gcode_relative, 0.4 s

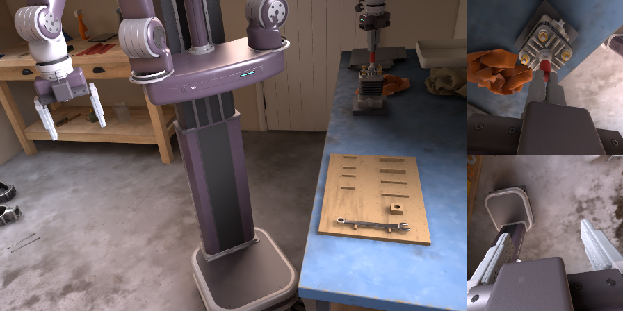R 300 -405 366, 0 0 -100, 0 -100 0, 94. L 4 638 248, 0 0 -100, -16 -99 0, 7. Base. Camera 1156 -324 706, -82 26 -51, 37 92 -13

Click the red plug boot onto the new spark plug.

T2 G91 G1 X0.7 Y0.0 Z-6.0 A0.0 B0.0 C0.0 S0.0
